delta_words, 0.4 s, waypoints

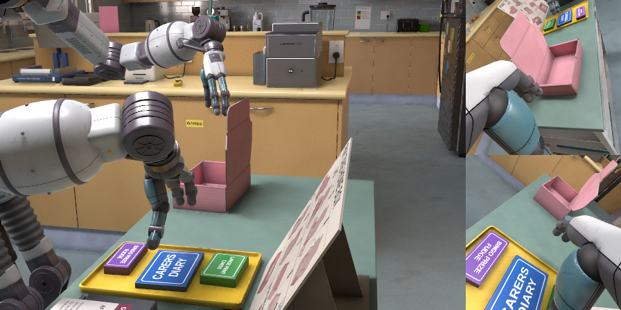R -123 395 953, 5 100 1, 18 -2 98, 119, tips 21 -44 130, 30 159 131, 6 160 132. L -64 292 1670, 0 100 0, -29 0 96, 119, tips 21 13 152, 30 -130 154, 5 -130 155. Base. Camera 1269, 0 26 97, 100 2 0

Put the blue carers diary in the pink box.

R down 60 near 2t500517514i500482515m500483515 L right 0t500499501i500500500m500500500 B500500500
